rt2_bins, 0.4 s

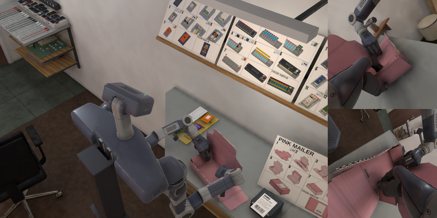R 500 -154 22, 44 0 -90, -14 99 -7, 0, tips 28 55 118, 19 61 126, 5 52 123, -12 51 122, -27 54 109. L 519 32 33, 18 -24 -95, 15 96 -21, 27, tips 15 -27 123, 23 -70 125, 7 -68 124, -11 -43 56, -23 -41 51. Base. Camera -369 -809 1545, 44 59 -68, 78 -63 -5

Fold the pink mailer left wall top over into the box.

0 128 128 128 128 128 128 255 128 128 128 128 126 127 128 128 128 128 128 128 128 128 128 128 127 148 102 127 134 173 128 133 128 128 125 128 128 124 128 128 128 128 128 128 128 128 128 128
